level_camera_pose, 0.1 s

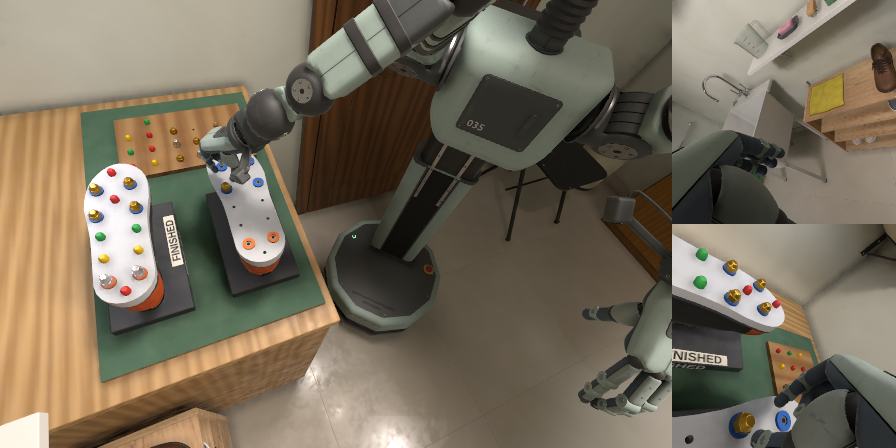R -135 518 415, 0 100 0, -91 0 42, 15, tips 13 20 105, 13 59 105, 5 37 62, -8 34 55. L 350 358 76, 0 100 0, 38 0 92, 81, tips 13 10 103, 18 -89 104, 3 -89 105, -11 -90 102. Base. Camera 737, 13 84 52, 99 -15 0
R466630354500600500409500542015t500500500i500500500m500500500r500500500 L588589269500600500538500592081t500500500i500500500m500500500r500500500 B500500500

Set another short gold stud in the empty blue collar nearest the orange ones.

R463628361500600500405500531015t499500500i500501500m500500501
